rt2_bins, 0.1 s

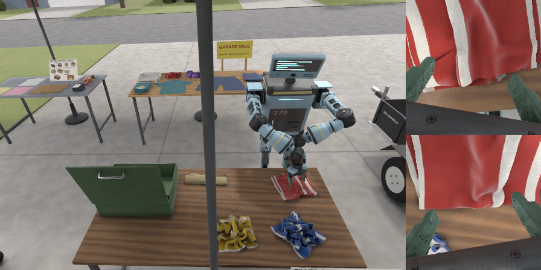R 560 -15 95, 17 10 -98, -44 90 2, 95. L 423 3 91, 23 -7 -97, -28 -96 0, 95. Base. Camera 1730 -520 1265, -83 -6 -56, -4 100 -5

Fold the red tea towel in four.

0 126 125 128 128 128 138 34 130 131 128 128 127 116 34 128 128 128
